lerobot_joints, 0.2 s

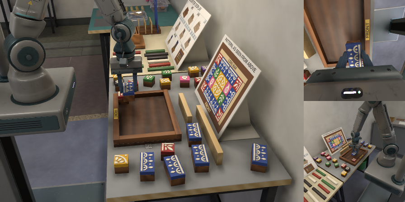R joints -26 20 -26 138 21 25 73, 390 20 102, 1 0 -100, -100 1 -1, 41. Torso joints 532. Base. Camera 393 -972 640, 7 85 -52, 99 -10 -3
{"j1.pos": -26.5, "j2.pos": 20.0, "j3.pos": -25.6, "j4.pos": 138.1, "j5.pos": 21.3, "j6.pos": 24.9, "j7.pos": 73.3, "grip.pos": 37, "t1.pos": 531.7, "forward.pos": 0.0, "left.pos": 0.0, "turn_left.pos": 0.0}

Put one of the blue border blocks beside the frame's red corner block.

{"j1.pos": -25.1, "j2.pos": 18.6, "j3.pos": -25.3, "j4.pos": 141.3, "j5.pos": 21.3, "j6.pos": 23.2, "j7.pos": 71.0, "grip.pos": 28, "t1.pos": 531.7, "forward.pos": 0.0, "left.pos": 0.0, "turn_left.pos": 0.0}
